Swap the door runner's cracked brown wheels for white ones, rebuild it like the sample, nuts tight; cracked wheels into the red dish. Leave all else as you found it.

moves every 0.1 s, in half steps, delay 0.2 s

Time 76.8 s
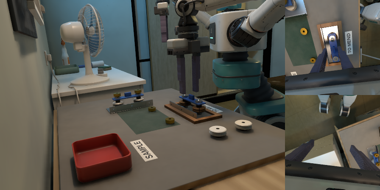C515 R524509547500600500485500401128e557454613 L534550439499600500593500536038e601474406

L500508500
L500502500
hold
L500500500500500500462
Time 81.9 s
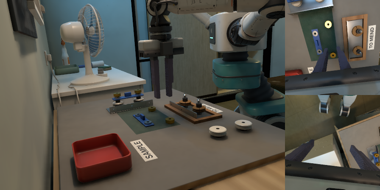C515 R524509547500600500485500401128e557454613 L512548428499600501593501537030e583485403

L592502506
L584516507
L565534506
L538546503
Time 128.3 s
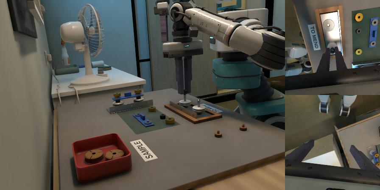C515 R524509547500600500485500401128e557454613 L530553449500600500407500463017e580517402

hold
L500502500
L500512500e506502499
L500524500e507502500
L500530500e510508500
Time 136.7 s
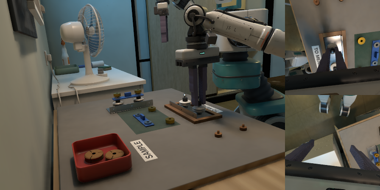C515 R524509547500600500485500401128e557454613 L538558429500600500407500463017e601520401

hold
L500502500500500500513
hold
hold
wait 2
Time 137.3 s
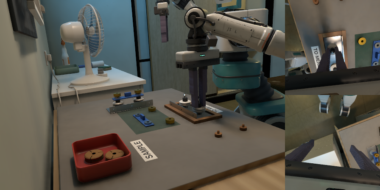C515 R524509547500600500485500401128e557454613 L538559429500600500407500463017e602520401

hold
L500490500
L500470500
L488456499
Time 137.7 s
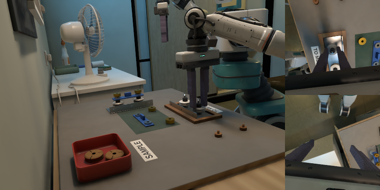C515 R524509547500600500485500401128e557454613 L538559429500600500407500463030e602520401

L467452498
L448462497
L426480496
L412496495
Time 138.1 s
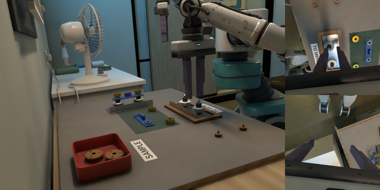C515 R524509547500600500485500401128e557454613 L533550429500600500407500463030e596517400

L403502493
L400502494
L400500494
L409504493499502502500e442440522
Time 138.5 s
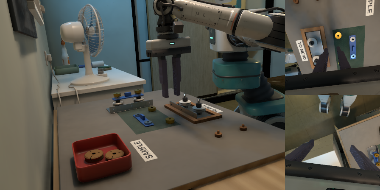C515 R524509547500600500485500401128e557454613 L514548428501600500407501463030e581506400

L422516492
L443524493
L470538498
L487536498e499496502
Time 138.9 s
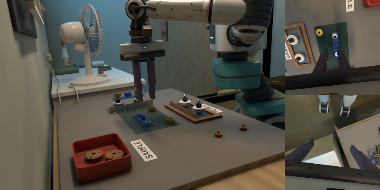C515 R524509547500600500485500401128e557454613 L495550427501600500407501464030e567493405

hold
hold
L500500500
hold
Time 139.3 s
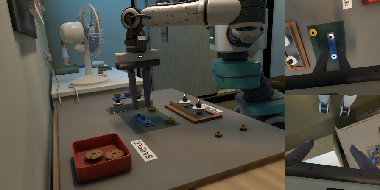C515 R524509547500600500485500401128e557454613 L493556426500600500407500464030e565491407

L500510500
L499526502
L500538500
L500540500
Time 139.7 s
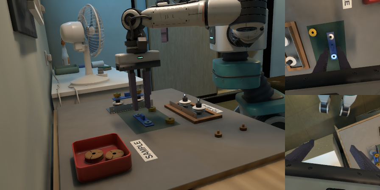C515 R524509547500600500485500401128e557454613 L492557427500600500407500464030e565491407

L500532500
L500514500
hold
hold
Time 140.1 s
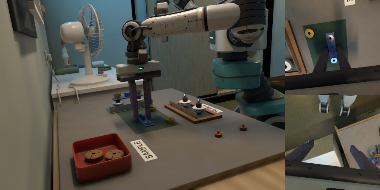C515 R524509547500600500485500401128e557454613 L492565426500600500407500464030e564493406

L500500500
L500500500500498500470
hold
L500500500500500500500
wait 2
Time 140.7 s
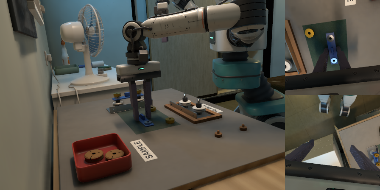C515 R524509547500600500485500401128e557454613 L492565426500600500407500463030e565493406

hold
L500498500
L500484500
L500468500
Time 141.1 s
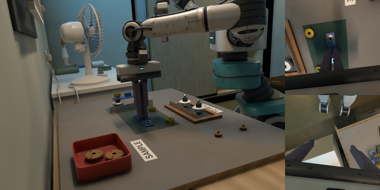C515 R524509547500600500485500401128e557454613 L492565426500600500407500463007e565493406

L502454501
L506444502
L520442507
L536448512
